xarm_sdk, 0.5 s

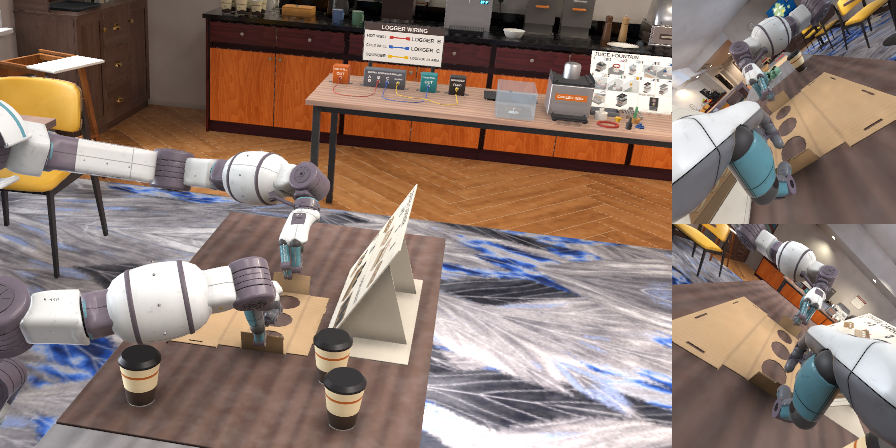R 921 3 46, 6 21 -98, -11 97 21, 13, tips 24 35 133, 26 82 135, 9 55 93. L 890 274 46, 11 -19 -98, -11 97 -20, 14, tips 24 -34 134, 26 -82 135, 9 -54 93. Base. Camera 1419 -1410 921, -23 90 -38, 96 27 6
right.set_servo_cartesian([921.0, 3.0, 46.2, 168.1, 4.7, -174.5])
right.set_gripper_position(93)
right.move_thumb(24.1, 34.9, 133.2)
right.move_index(26.0, 82.0, 135.0)
right.move_middle(8.7, 54.5, 92.6)
left.set_servo_cartesian([889.5, 273.7, 46.3, -168.3, 4.8, -172.3])
left.set_gripper_position(98)
left.move_thumb(24.3, -34.0, 133.7)
left.move_index(26.0, -81.8, 134.9)
left.move_middle(8.5, -54.5, 93.2)
base.move(0.0, 0.0, 0.0)

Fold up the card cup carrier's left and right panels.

right.set_servo_cartesian([917.7, 34.2, 40.8, 168.0, 4.7, -174.5])
right.set_gripper_position(91)
right.move_thumb(24.0, 36.0, 132.5)
right.move_index(26.2, 81.8, 135.3)
right.move_middle(8.7, 54.6, 92.5)
left.set_servo_cartesian([893.8, 241.8, 41.2, -168.3, 4.8, -172.3])
left.set_gripper_position(94)
left.move_thumb(24.3, -35.0, 132.7)
left.move_index(25.9, -82.5, 135.1)
left.move_middle(7.8, -54.5, 92.8)
